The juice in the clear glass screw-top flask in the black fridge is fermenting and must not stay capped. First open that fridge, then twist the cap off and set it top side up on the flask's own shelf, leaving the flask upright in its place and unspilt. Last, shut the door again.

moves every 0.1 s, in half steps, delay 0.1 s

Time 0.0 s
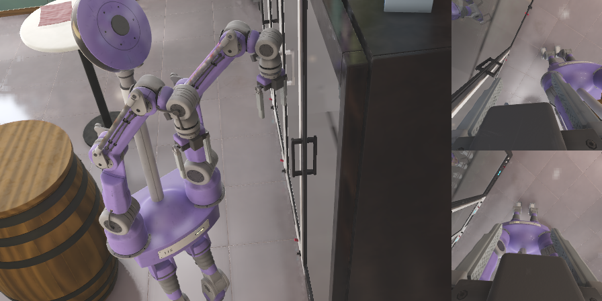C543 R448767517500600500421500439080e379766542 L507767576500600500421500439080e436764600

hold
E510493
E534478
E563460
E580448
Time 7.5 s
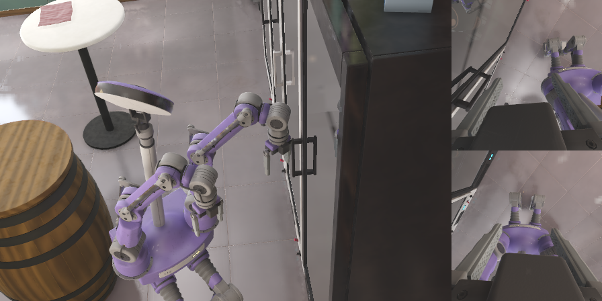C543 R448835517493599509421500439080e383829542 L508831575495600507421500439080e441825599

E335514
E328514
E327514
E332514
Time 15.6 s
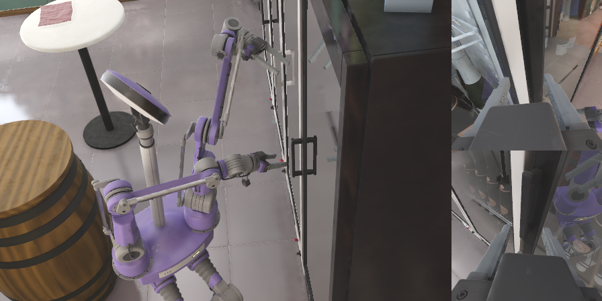C543 R513864616568550554562500421051e372825547 L520779647572537442437500422056e446825624

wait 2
R515514513500500500495
R531528528500500500491
R546540542
R553544549
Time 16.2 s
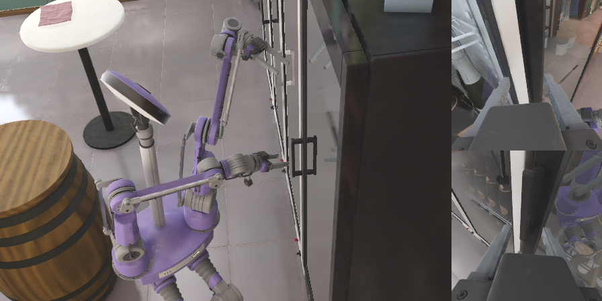C543 R516867619568550554562500421044e376826549 L520779647572537442437500422056e446825624

R547538543
R538530532499498501500
R526520521
R518514513500500500500
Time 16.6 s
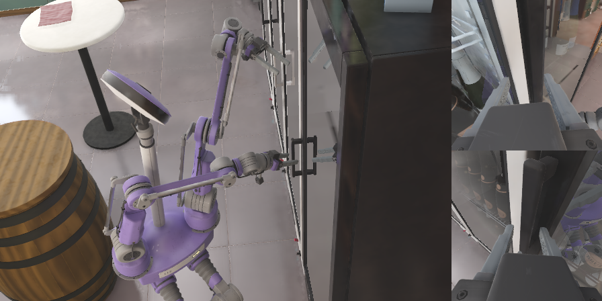C543 R526875628568550554562500422042e389829554 L520779648572537442437500422056e446825624

R507508507
R503502503
hold
R501500499500500500460
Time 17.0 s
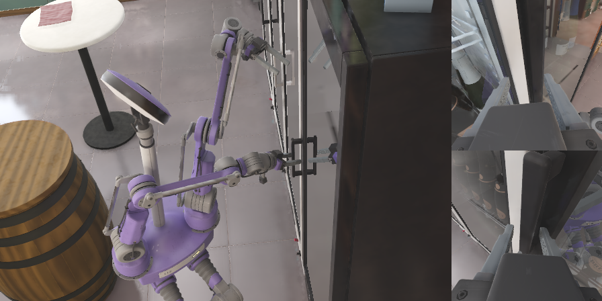C543 R528877630568550554562500422042e391830556 L520779648572537442437500422056e446825624

R499500499500500500460
R499500499500500500460
hold
hold
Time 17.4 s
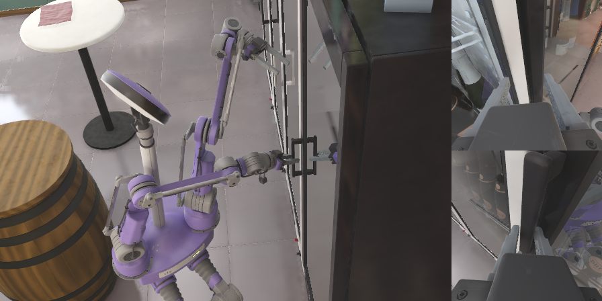C543 R528877630568550554562500422025e391830556 L520779648572537442437500422056e446825624

hold
R497498497
R487498496500498500500
R470498494500494500500
R450498492500490500500
R426498486500488500500 L494498497
